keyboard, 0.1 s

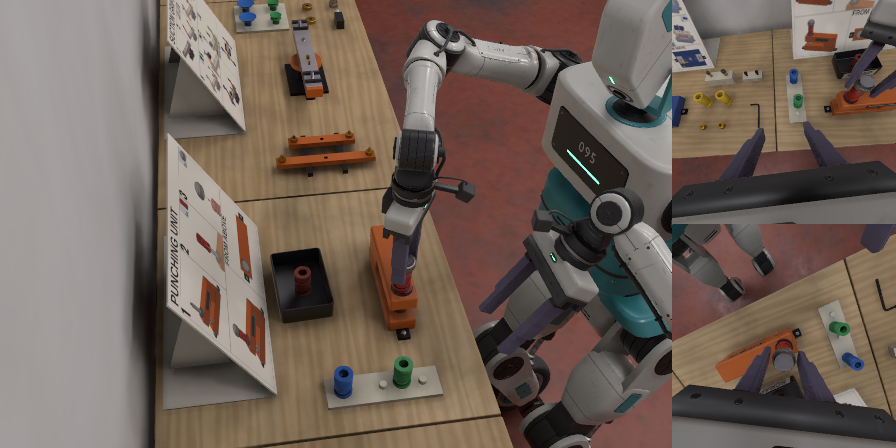R 135 1002 944, 0 100 0, -41 0 -91, 49. L 267 953 773, -52 85 -11, -21 0 98, 71. Base. Camera 1146, 1 69 72, 100 -1 0

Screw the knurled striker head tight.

R> q12
